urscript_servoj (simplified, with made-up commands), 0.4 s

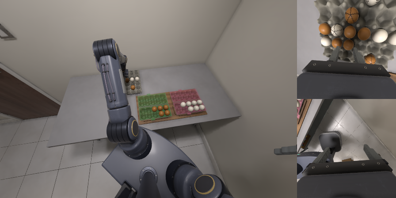R joints 19 -5 0 100 -19 79 -17, 326 -396 1156, 0 0 -100, 0 -100 0, 110. L joints 34 41 -15 77 -22 51 14, 389 593 893, -16 16 -97, 68 -70 -22, 43. Torso joints 568. Base. Head 35 58. Camera 29 40 1567, 43 30 -85, 57 -82 0
right: servoj([0.3373, -0.0894, -0.0055, 1.7402, -0.3346, 1.3805, -0.2973])
right: rq_move(0)
left: servoj([0.5857, 0.7153, -0.2675, 1.3467, -0.3894, 0.8884, 0.2436])
left: rq_move(154)
set_torso([0.568])
set_base([0.000, 0.000, 0.0000])
set_head([0.6113, 1.0131])

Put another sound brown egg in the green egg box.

left: servoj([0.5889, 0.7291, -0.2683, 1.3454, -0.3891, 0.8759, 0.2467])
set_head([0.6103, 1.0130])
